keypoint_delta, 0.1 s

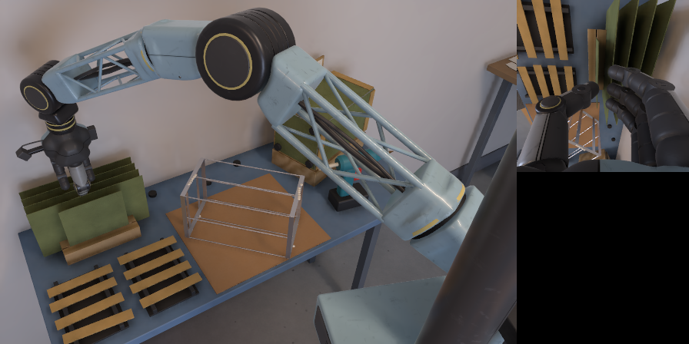R -410 763 830, -4 100 8, -52 -9 85, 11, tips 0 -18 176, 30 16 178, 0 17 179, -30 17 178. Base. Camera 986, 2 65 76, 100 -3 0

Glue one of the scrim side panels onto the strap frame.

R502504502502500497498500504t500500500i500500500m500500500r500500500 B500500500
